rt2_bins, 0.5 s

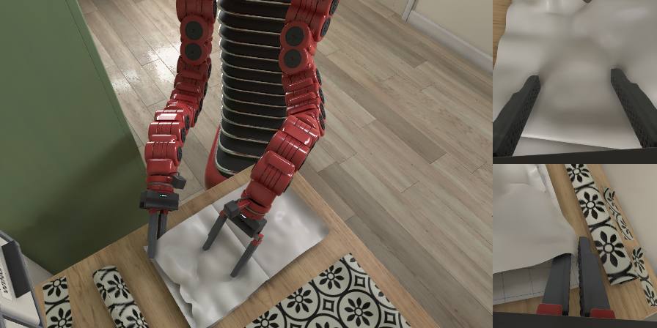R 799 -104 836, 93 16 -34, 33 -75 56, 7. L 775 43 816, 59 -37 -72, -53 -85 0, 80. Camera 1039 149 1595, -56 -11 -82, -19 98 0

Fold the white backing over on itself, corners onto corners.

0 137 112 130 127 134 114 227 128 128 128 128 128 128 0
